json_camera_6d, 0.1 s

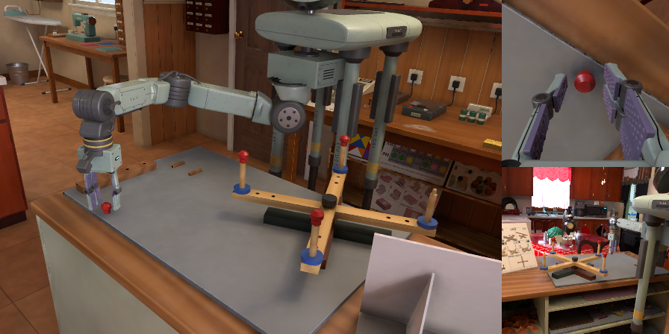R -360 85 1026, -4 91 41, -99 -10 14, 43. Base. Camera 556, 4 -91 -41
{"arm": {"position": [-0.360, 0.085, 1.026], "rotation": [-0.167, 0.396, -0.903, -0.985, -0.103, 0.136], "gripper": 0.043}, "base": [0.000, 0.000, 0.000]}

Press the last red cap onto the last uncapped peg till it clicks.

{"arm": {"position": [-0.360, 0.085, 1.026], "rotation": [-0.167, 0.396, -0.903, -0.985, -0.103, 0.137], "gripper": 0.003}, "base": [0.000, 0.000, 0.000]}
